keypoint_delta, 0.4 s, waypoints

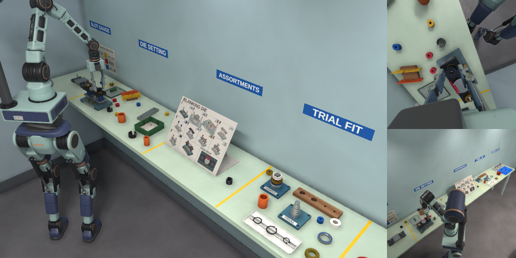R -607 945 2003, 0 100 0, -84 0 -54, 41. Base. Camera 1089, 0 53 85, 100 0 0

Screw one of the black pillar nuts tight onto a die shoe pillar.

R503501502455499527542499473 B500500500
